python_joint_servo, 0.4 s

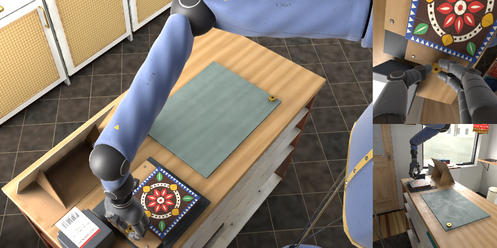R joints 84 0 -109 83 -71 -4 -1, 697 199 63, 0 0 -100, -99 10 0, 12, tips 0 -18 175, 15 17 177, -15 17 177. Torso joints 875. Base. Camera 396 609 1189, 18 -58 -79, -95 -31 1
arm.servo_j([1.459, -0.002, -1.896, 1.453, -1.234, -0.078, -0.009])
arm.gripper.move(0.012)
arm.move_thumb(0.000, -0.018, 0.175)
arm.move_index(0.015, 0.017, 0.177)
arm.move_middle(-0.015, 0.017, 0.177)
torso.move(0.875)
base.move(0.000, 0.000, 0.000)

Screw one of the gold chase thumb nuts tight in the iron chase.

arm.servo_j([1.454, -0.003, -1.898, 1.448, -1.230, -0.081, -0.013])
arm.gripper.move(0.000)
arm.move_thumb(0.000, -0.001, 0.168)
arm.move_index(0.015, 0.003, 0.171)
arm.move_middle(-0.015, 0.002, 0.171)
